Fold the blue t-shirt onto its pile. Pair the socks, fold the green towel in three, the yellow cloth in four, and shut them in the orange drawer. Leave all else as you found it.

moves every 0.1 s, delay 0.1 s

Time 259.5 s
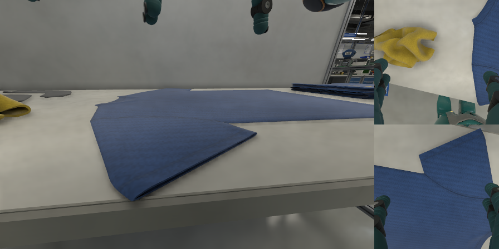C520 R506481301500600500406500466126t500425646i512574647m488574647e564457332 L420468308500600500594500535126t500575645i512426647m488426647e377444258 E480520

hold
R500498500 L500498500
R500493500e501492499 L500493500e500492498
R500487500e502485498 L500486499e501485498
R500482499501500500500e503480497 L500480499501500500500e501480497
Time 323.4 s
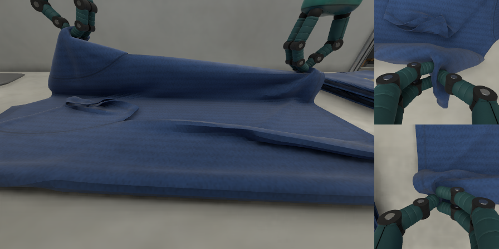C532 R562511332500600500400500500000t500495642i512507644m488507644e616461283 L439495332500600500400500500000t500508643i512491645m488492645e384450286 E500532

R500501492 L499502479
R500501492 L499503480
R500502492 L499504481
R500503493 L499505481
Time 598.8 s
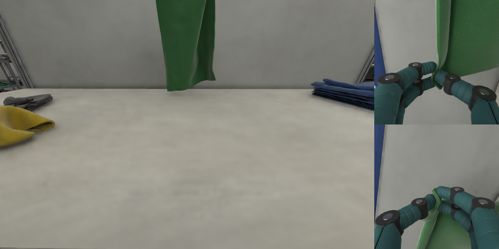C525 R527422397500529596536589474000t500492643i512507644m488507644e582426295 L470422397500528596500596472000t500506642i512492645m488494644e415428296 E500525

R501510480497499498500 L498510480497500500500
R501510477496499498500 L498510477497500500500
R502510475496500498500 L499510475496500500500
R501510475497500497500 L498510475496500500500
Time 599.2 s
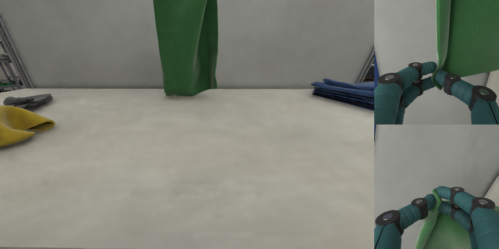C525 R527426389499532595539587470000t500492643i512507644m488507644e586425293 L470426389501532595500595468000t500506642i512492645m488494644e410428294 E500525

R501511476497500497500 L498511476497499500500
R501512477496500498500 L499512477496499500500
R501513479494499498500 L499513478495500500500
R502514480493498497500 L499514479494500500500
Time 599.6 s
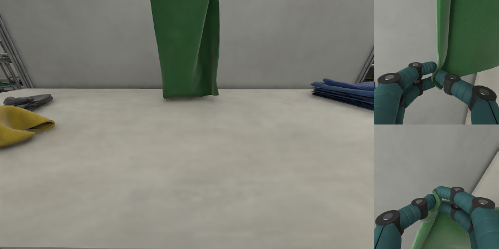C525 R527431378500537593542584467000t500492643i512507644m488507644e591425290 L470431379500537593500593463000t500506642i512492645m488494644e406427292 E500525

R501515480493498496500 L498515480493500500500
R501515479493498496500 L499515480493500501500
R501515479493498496500e507497494 L499516480493499501500
R501516480493498496500e506496494 L499516480493499500500
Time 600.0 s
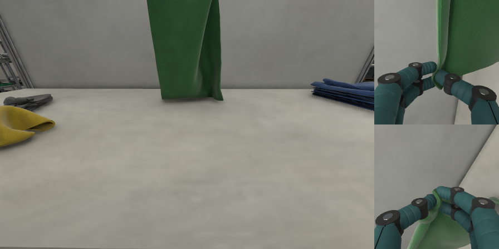C525 R527437370499546589548578460000t500492643i512507644m488507644e594425288 L470437370501545589500589455000t500506642i512492645m488494644e403427290 E500525

R501517480493498497500 L499516480493500500500
R501518480493498497500 L499518480493500500500
R500518480493498496500 L499518480493500500500
R500519480493498496500 L499518480493500500500
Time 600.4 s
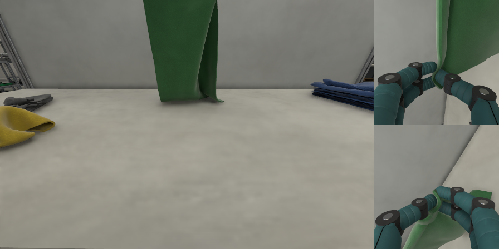C525 R527446360499555583554571454000t500493643i512507644m488507644e597425286 L470446359500555584500584445000t500506642i512492645m488494644e400428289 E500525

R500519480493498496500 L499518481493500500500e496499497
R500518481493498497500 L500519481493500501500e498499498
R500518481493498497500 L500518481493500501500e497500498
R500519481493497496500 L500518481492500500500
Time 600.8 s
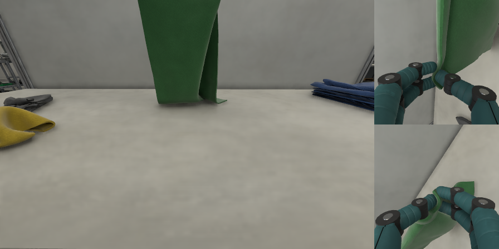C525 R527453352499562578558564450000t500493643i512507644m488508644e598425285 L470454352500562579500579438000t500506642i512492645m488494644e399428288 E500525

R500518481493497496500 L499517481493500500500
R500517482492498496500 L499518481493500500500
R500517482491498497500 L500518482492500500500
R500518482491498498500 L500518482491500500500
